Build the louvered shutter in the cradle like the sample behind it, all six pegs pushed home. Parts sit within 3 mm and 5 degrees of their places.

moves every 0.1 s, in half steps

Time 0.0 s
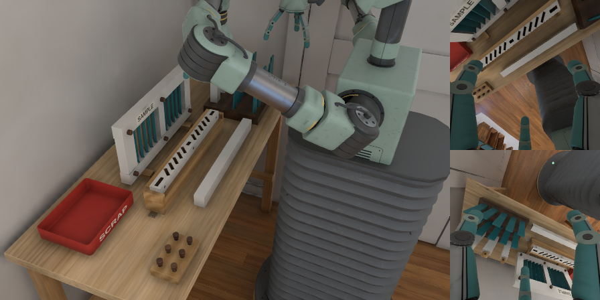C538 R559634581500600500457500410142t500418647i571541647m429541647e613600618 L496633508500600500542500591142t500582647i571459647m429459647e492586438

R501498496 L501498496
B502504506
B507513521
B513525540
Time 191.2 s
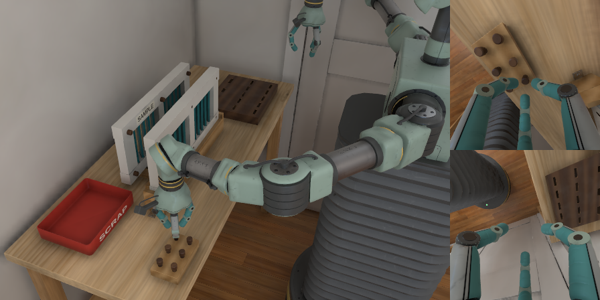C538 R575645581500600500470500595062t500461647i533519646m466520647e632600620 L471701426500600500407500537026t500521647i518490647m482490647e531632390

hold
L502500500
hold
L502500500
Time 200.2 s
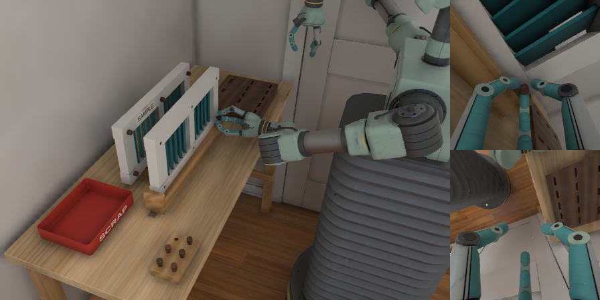C538 R575645581500600500470500595062t500461647i533519646m466520647e632600620 L501702556407498537502400499022t500520646i518490646m486491645e540672473

Lm489496503
L502500500i502497501m489496503
L504500501m488496503
L508500499i502497501m487496504
L512500498
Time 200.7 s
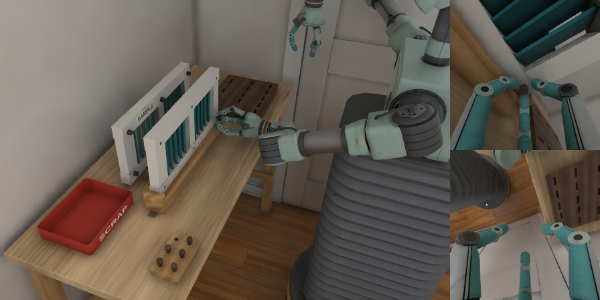C538 R575645581500600500470500595062t500461647i533519646m466520647e632600620 L501702556407498537502400499024t500520646i519490646m485490645e540672473

L519500495500500498500i501497501m487496504
L525500491498500498500m488496504
L527500492i500498501m488497504
hold
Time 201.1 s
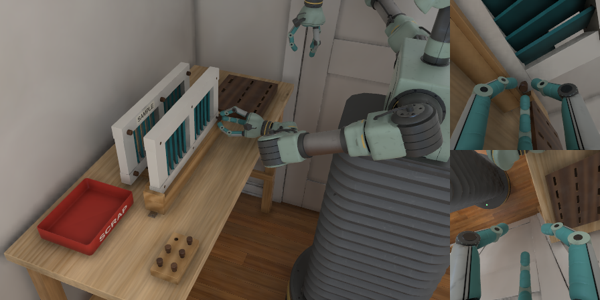C538 R575645581500600500470500595062t500461647i533519646m466520647e632600620 L504702555407499537501400500031t500520646i519487647m477488648e540673472

L513496496500500498500i499502500m498500501
Li498503499m507502498
Lt500496500i494505499m513505497
L501498496
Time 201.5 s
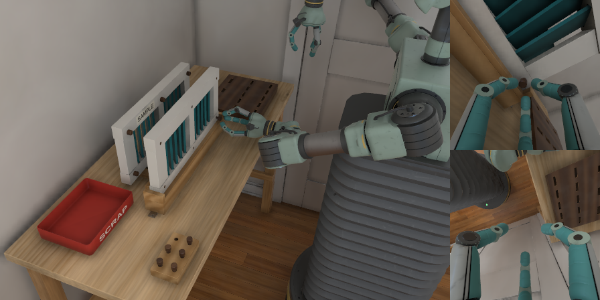C538 R575645581500600500470500595062t500461647i533519646m466520647e632600620 L505702555407500537500400500027t500520646i518490647m479489648e540674472

Lt500496501i495503500m508504499
Lt500496500i495503500m506503499
Lt500495500i495503500m505503500
Lt500495500i495503500m505503500
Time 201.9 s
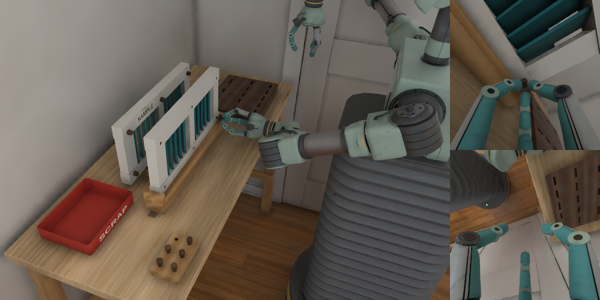C538 R575645581500600500470500595062t500461647i533519646m466520647e632600620 L505702555407500537500400500012t500514647i511493647m487493647e540674472

Lt500495500i495503500m505503500
Lt500495500i495503500m505503500
Lt500495500i495503500m505503500
Lt500495500m505503500
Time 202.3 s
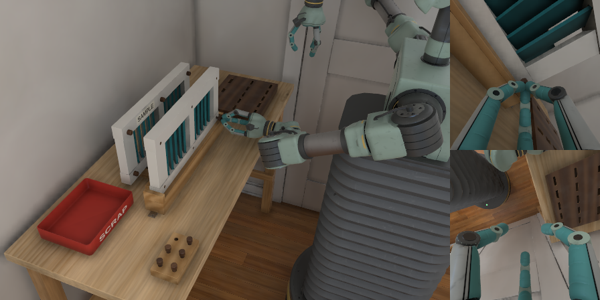C538 R575645581500600500470500595062t500461647i533519646m466520647e632600620 L505702555407500537500400500001t500508647i507496648m492496648e540674472

L498496500t500494497i491505495m509505495
L492496501t500494497i492505496m507504496e499488510
L485496504i493504496e498484514
L481496505i493504496m507504496
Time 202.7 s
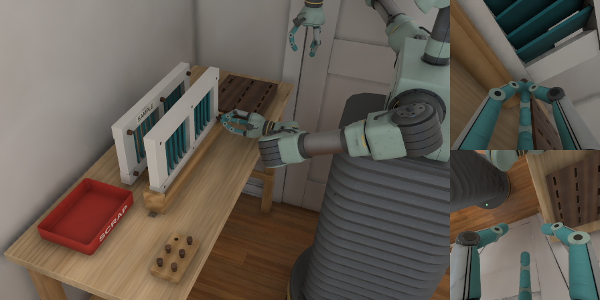C538 R575645581500600500470500595062t500461647i533519646m466520647e632599620 L504702555407500537500400500000t500507647i506496648m493497648e540673473

L483498506
L488498502
hold
Li494503497
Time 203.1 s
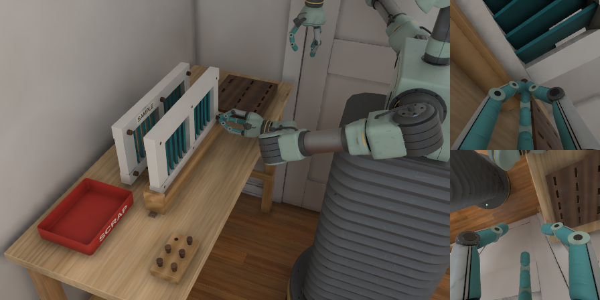C538 R575645581500600500470500595062t500461647i533519646m466520647e632599620 L503702556407500537500400500000t500508647i505497647m493497648e540672474

Lt500495498
Lm506503497
Lm506503496
L494496499t500495497
L496496497
L503496496t500496497i495502497
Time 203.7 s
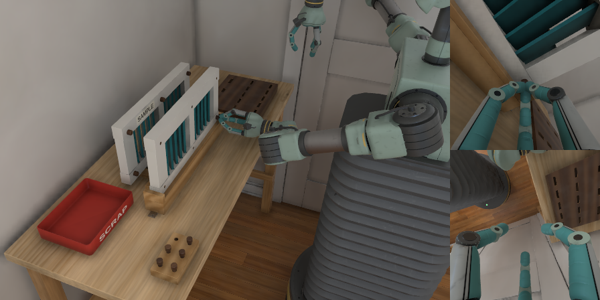C538 R575645581500600500470500595062t500461647i533519646m466520647e632600620 L503702556407500537500400500000t500508647i505497647m493497647e540672474

L509494493
L527492484i495502497
L549490469500500498500
L551486437495500489500
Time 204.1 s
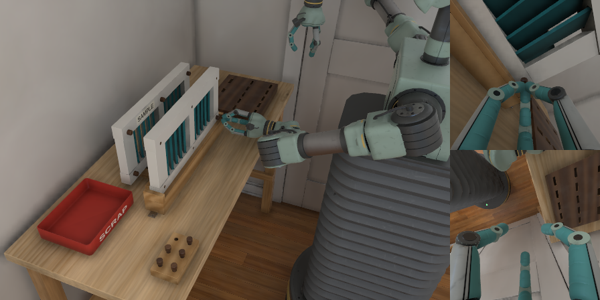C538 R575645581500600500470501595062t500461647i533519646m466520647e632599620 L507702554407501537499400500000t500508646i506496647m493497647e540673472

L526482399491500477500e459498407
L491480365487500464500t500497498i495502497m505503497e437470372
L464480343482500455500t500500499i499500498m501501498e427444348
L449480335481500451500t500505500i504497500m496498500e428422336
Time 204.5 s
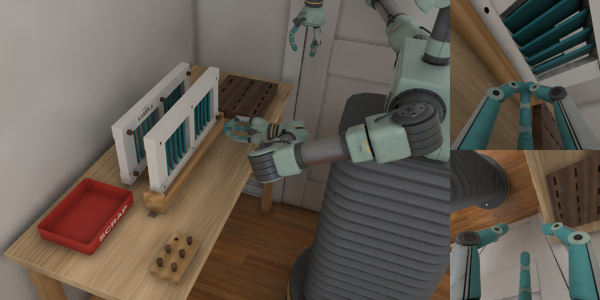C538 R575645581500600500470500595062t500461647i533519646m466520647e632599620 L506700535409520536482402507000t500509646i507496647m493497647e533671456

L445480333481500449500t500506500i505496500m495498500e437404332
L443480332481500449500i505496500m495497500
L443480332481500449500m497498500
L443480332479500449500t500502500i503499500m498498500
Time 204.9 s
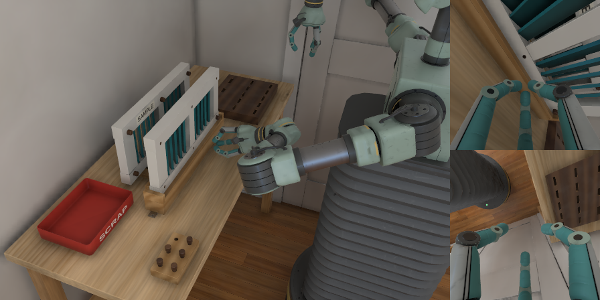C538 R575645581500600500470500595062t500461647i533519646m466520647e632600620 L497699510418546533457411517012t500514646i511492646m488494647e524657430

L443480332479500449500t500501500
L443480332479500449500t500502500m498499500
L443482332481500449500t500501500i501500500m499499500
L443482332481498447500t500502500i502499500m498499500
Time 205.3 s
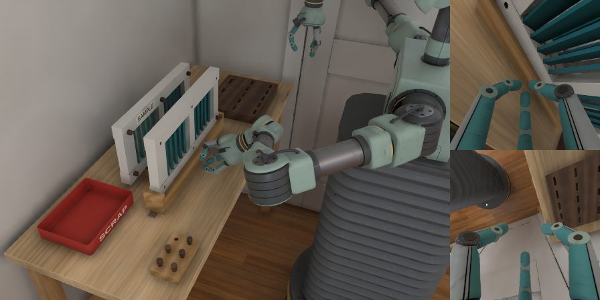C538 R575645581500600500470500595062t500461647i533519646m466520647e632600620 L489698485433570526436428526015t500516646i513492647m486493647e526640404

L441482334481498447500t500501500i501500500m499499500
L441480334481500447500t500502500i502499500m499499500
L440482336481500449500m499499500
L440482336481500449500t500502500i502499500m498499500
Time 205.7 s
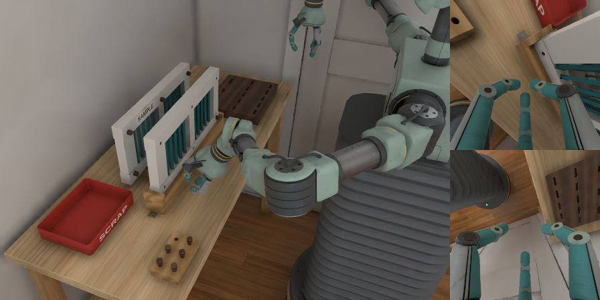C538 R575645581500600500470500595062t500461647i533519646m466520647e632600620 L480696460454587517419451532019t500518646i515491647m485492647e533629387

L440482336481500449500
L440484336481502447500t500502500i502499500m498499500
L442484336481502447500
L445492345481502449500t500502500i502499500m498499500
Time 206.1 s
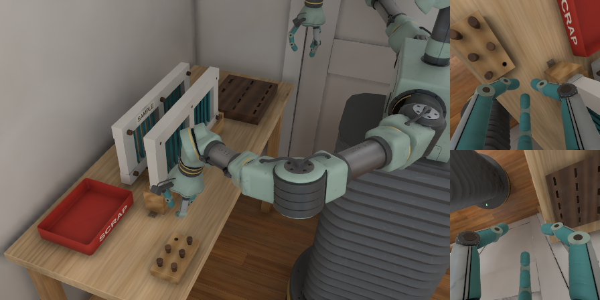C538 R575645581500600500470500595062t500461647i533519646m466520647e632600620 L471695435479598508409478535023t500520646i517490647m483491647e536625383

L450504356482502453500
L460524383485500462500m499499500
L474544424e466526554
L489548460494500487500e478524539
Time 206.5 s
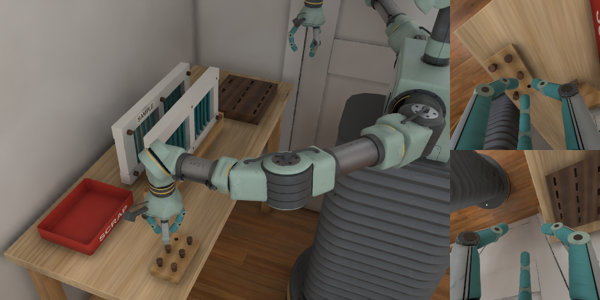C538 R575645581500600500470500595062t500461647i533519646m466520647e632600620 L465698418499600501407498537026t500521646i518490647m482490647e532627390

L498534484
hold
hold
L502498498
hold
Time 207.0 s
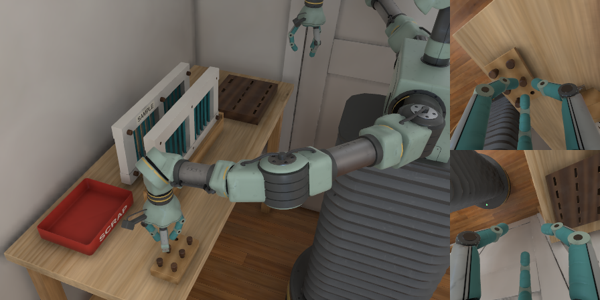C538 R575645581500600500470500595062t500461647i533519646m466520647e632600620 L465702416500600500407500537026t500521646i518490647m482490647e531629392

hold
L504510501
L506522501
L510534501
L510536501t500497500i497502500m504502500
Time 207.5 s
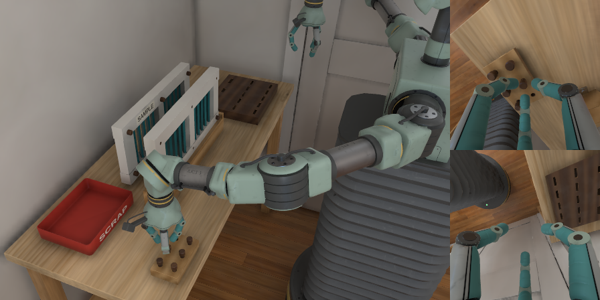C538 R575645581500600500470500595062t500461647i533519646m466520647e632600620 L466705416500600500407500537026t500521646i518490647m482490647e531630392

L508526499t500496500i496503500
Lt500496500i496503500m504503500
L504504501t500496500i495503500m505503500
Lt500496500i495502500
